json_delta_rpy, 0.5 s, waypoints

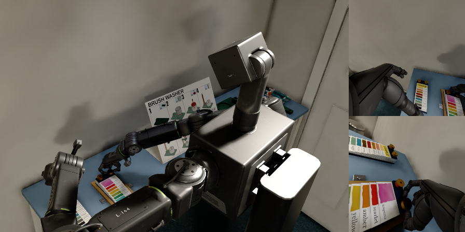R 600 15 42, 0 0 -100, 82 58 0, 11, tips 3 22 91, 26 55 92, 5 37 59, -8 35 51, -18 34 46. L 461 303 331, 17 -56 -81, -84 -51 18, 81, tips 12 11 103, 20 -89 104, 5 -90 106, -8 -34 55, -18 -33 50. Base. Camera -281 721 1157, 51 -64 -58, -74 -66 8

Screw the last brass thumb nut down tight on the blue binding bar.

{"right": {"position": {"x": -0.2, "y": 0.0, "z": 0.1}, "grip": 0.00, "thumb": {"thumb_x": 7.1, "thumb_y": 9.7, "thumb_z": -1.9}, "index": {"index_x": -4.9, "index_y": -10.8, "index_z": -3.2}, "middle": {"middle_x": 0.0, "middle_y": 0.0, "middle_z": -0.3}, "ring": {"ring_x": 0.0, "ring_y": 0.0, "ring_z": -0.8}, "little": {"little_x": 0.3, "little_y": 0.1, "little_z": -0.6}}, "left": {"position": {"x": 0.0, "y": -0.4, "z": 0.1}, "thumb": {"thumb_x": -0.1, "thumb_y": -0.8, "thumb_z": -0.4}, "index": {"index_x": -0.1, "index_y": -0.1, "index_z": 0.3}, "middle": {"middle_x": 0.0, "middle_y": -0.2, "middle_z": 0.0}, "ring": {"ring_x": 0.0, "ring_y": -0.1, "ring_z": 0.0}, "little": {"little_x": 0.2, "little_y": 0.0, "little_z": 0.0}}, "base": {"forward": 0.0, "left": 0.2, "turn_left": 0.0}}
